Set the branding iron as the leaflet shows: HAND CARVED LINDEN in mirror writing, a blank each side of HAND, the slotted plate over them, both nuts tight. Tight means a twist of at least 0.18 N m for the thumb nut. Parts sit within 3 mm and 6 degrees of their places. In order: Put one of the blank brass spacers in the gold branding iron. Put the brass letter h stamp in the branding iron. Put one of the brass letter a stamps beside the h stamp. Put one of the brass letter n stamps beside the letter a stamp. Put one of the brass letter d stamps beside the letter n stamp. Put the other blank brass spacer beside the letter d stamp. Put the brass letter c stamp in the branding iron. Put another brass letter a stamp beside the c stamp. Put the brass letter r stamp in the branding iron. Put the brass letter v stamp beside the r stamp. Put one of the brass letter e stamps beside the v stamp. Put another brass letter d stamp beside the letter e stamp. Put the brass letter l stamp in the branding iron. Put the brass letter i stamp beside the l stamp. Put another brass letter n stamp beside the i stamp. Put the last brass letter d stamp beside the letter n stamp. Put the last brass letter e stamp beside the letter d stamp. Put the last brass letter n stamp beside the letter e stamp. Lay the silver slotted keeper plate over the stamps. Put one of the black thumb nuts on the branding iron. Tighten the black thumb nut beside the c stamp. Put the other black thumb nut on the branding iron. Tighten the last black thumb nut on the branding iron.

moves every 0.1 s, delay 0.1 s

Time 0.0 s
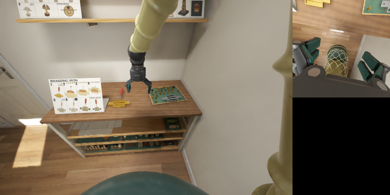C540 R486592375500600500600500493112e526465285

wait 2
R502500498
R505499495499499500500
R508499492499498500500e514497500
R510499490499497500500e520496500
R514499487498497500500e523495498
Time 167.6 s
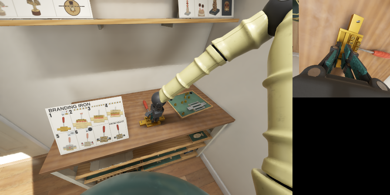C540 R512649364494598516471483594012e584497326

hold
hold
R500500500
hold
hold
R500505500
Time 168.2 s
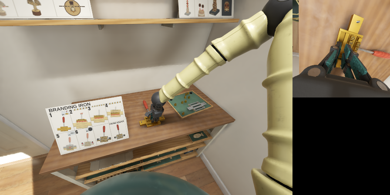C540 R512649364494598516471483594012e584497326

R500511499500499500500
R500512500
R500510500
R500509500
R500508499
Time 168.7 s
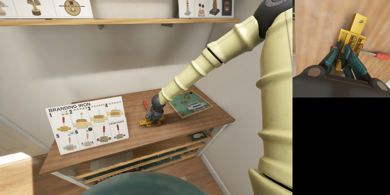C540 R512653364494599516470483594012e582499329

R501505498
R502503498500500499500
R502502501495500498500
R502503503490500496500
R502504503489500496500
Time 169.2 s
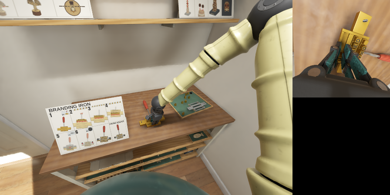C540 R513656364496599514470486594012e581502331

R501504502491500498500
R501502501495500499500
R501502501
hold
hold
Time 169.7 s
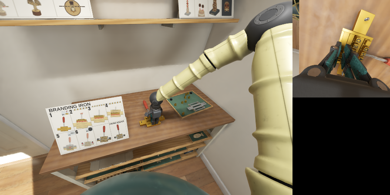C540 R513657366500600500469500595012e586509335

R500500500
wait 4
R500500500
hold
hold
R500500500500500500515
R500500500500500500507
hold
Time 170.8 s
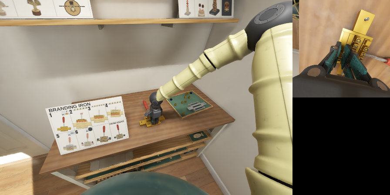C540 R513657365499600501469499595013e586509334

hold
R499497500
R500487500
R505478504500499501500
R519476516499499503500
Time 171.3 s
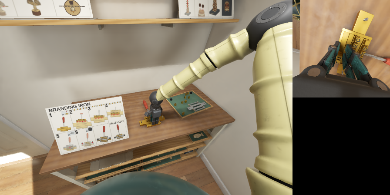C540 R513655365500600500469499595019e587507333

R535480529498499504500e555513486
R546486539497498506500e564525486
R551491542497498508500e563532486
R552494543497498508500e558536487
R552496544497497509500e551539488
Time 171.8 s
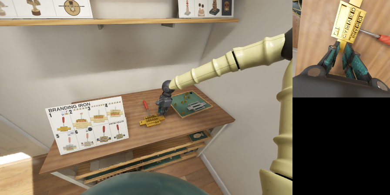C540 R531645381490599497467500594019e614515325

R553497545497497509500e543540490
R553498545496497509500
R553498544496497510500
R552499544496497510500
R552499544497497510500
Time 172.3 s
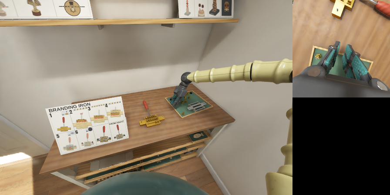C540 R560643405473596488461500592019e636537321

R552500545497497509500e502535511
R551501545496498508500e494536516
R549502544496498507500e485537523
R545503541497498506500e477532526
R540505536498498505500e473533526
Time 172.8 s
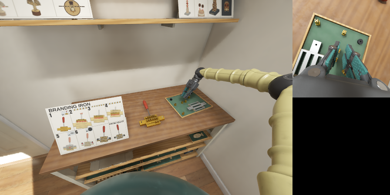C540 R589643430458588479457500590019e635556329

R531508529499499503500
R523512523499499501500
R511513514500500500500
R502513505
R498507500
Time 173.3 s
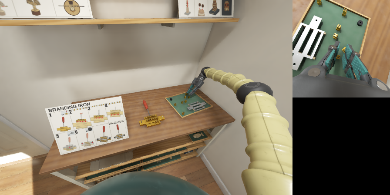C540 R605648444452584476455500589019e622572340

hold
R498500500
hold
hold
hold
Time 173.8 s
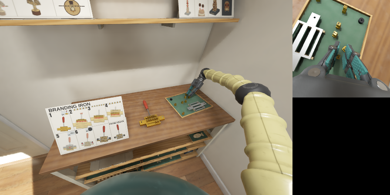C540 R605650444453585476455500589019e621573341

hold
R498506499
R498513498
R499514498
R500510500
R499504500500499500500
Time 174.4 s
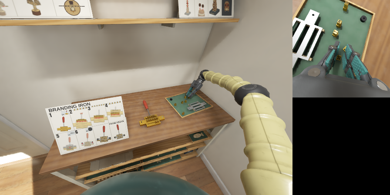C540 R605654443453585476455500589019e621575341

R499500500500499500481
R499499500
hold
hold
R499498500
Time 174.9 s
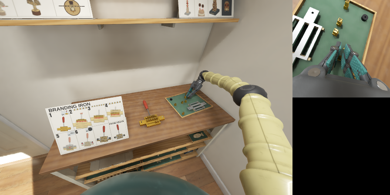C540 R605655444453585476454500589012e621576341

R499490500
R497480498
R489472490500501500500
R478470480501501500500
R466476470501501501500e534467471
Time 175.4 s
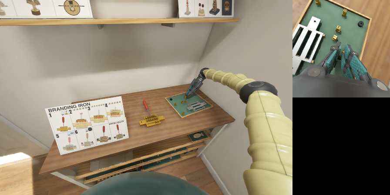C540 R601647441453585476455500589012e624570339

R457485463501502502500e534473469
R452492460502503502500e531477470
R451494458502503502500e526481473
R450496457502502502500
R450498457502502502500
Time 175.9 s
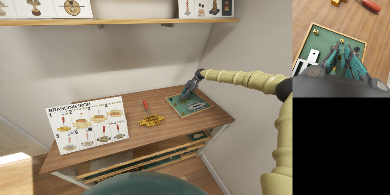C540 R578641421451585482459495591012e640555324

R450498458502503502500
R450498458502503502500
R450500457502503502500e508490488
R450500457503503502500e505490491
R450500458503503502500e500486494
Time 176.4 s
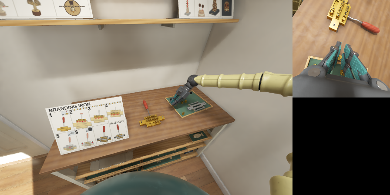C540 R551641398448584489464490593012e647547315

R450500458502503501500e495485499
R449501458502502501500
R449501458502502501500
R453502460502502501500
R457503464502501501500
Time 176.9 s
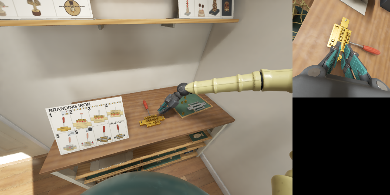C540 R524641375446584495469485594012e643537315

R465505470501501501500
R474507478
R485510487
R495511496
R499508499
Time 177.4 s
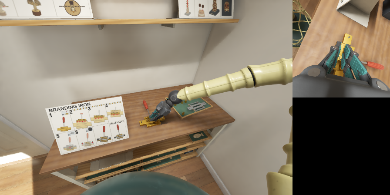C540 R510645363445583497470483594012e632529321

hold
hold
hold
R500500500
hold
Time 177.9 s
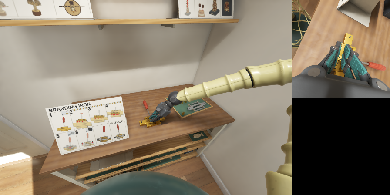C540 R510646363445583497470483594012e631530322

hold
hold
R499505500501500500500
R499510501
R500512501e498507505
R500510500e499507504
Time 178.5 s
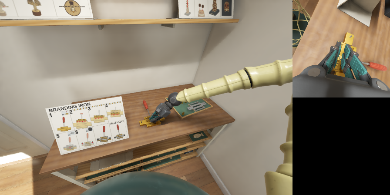C540 R510649363445583498470483594012e630530323

R500509500e499505503
R500508500e498503503
R501505499e500502501
R503503498499500499500e502502500
R502504501494500498500e501510504
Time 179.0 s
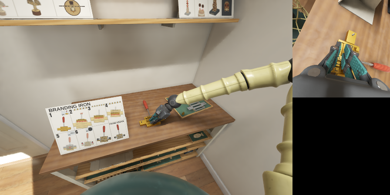C540 R510653363445583498470482594012e630532324

R501503503489500496500
R500503504489500496500
R500504504491500497500
hold
R501502501499500499500
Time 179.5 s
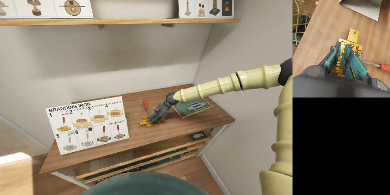C540 R511654365449585485469498595012e629538328

hold
hold
R500500500500500500500
hold
hold
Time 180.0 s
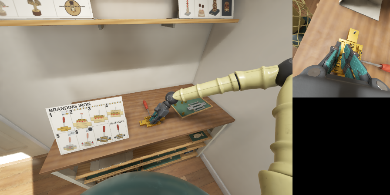C540 R511654365449585484469500595012e629539328

hold
hold
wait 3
R500500500500500500515
R500500500500500500507
hold
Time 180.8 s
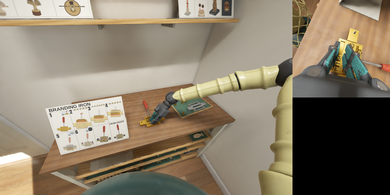C540 R511654365449584484470500595025e629539328

hold
R499497500
R499487500501502499500
R500477500501507499500e502479489
R502471499501516498500e501468483
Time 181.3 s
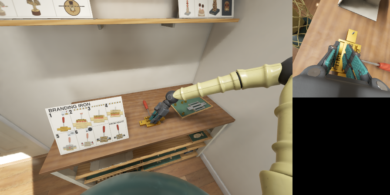C540 R510651365449585486472499596019e629536327

R504468500500523497500e492451479
R506469502500527497500
R508473504500529496500e467432476
R512476505499530495500e460433475
R516479507498532495500e448432475
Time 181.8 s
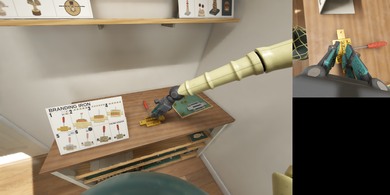C540 R514635366453588509518499598019e622509316

R519482509498534495500e437434475
R520486510498535495500e429442476
R521489510497536496500e424451478
R523491510497537496500e422460481
R522493511497534496500e427470485
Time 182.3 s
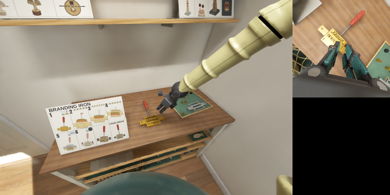C540 R525627371472591530574501567019e590478303

R513496507498522497500
hold
hold
R501501500
hold
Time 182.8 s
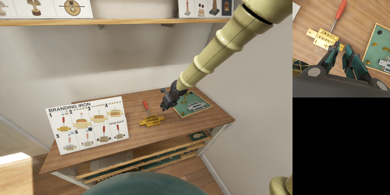C540 R530626373484593533589499545019e569470298

R499501500
hold
R500501500
hold
hold
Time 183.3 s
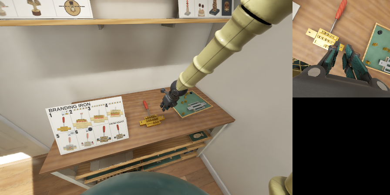C540 R530626373484593533589499546019e569470299

hold
R501501500499502501500
R505503502498506501500
R510505504497512501500
R515508505495518502500
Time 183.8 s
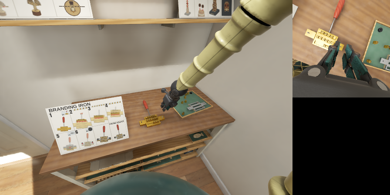C540 R531627374485593532592501540019e569470299

R520510506494524503500
R526513508493530504500
R529515508492536504500
R531516507492540504500e492509514
R533516507492543504500
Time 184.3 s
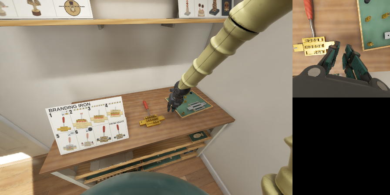C540 R544634378495597525599509486019e567474305

R535516505492546504500
R535516505493548504500
R532515505494549504500
R530514505494550504500e491513517
R529513504495549503500e491513517
